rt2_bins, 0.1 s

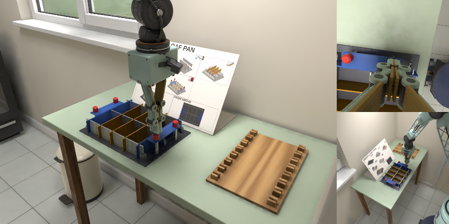R 644 -310 108, 1 0 -100, -100 1 -1, 0. Base. Camera 106 -791 542, 69 55 -47, 62 -78 -1

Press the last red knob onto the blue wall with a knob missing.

0 128 128 128 128 128 128 255 128 128 128
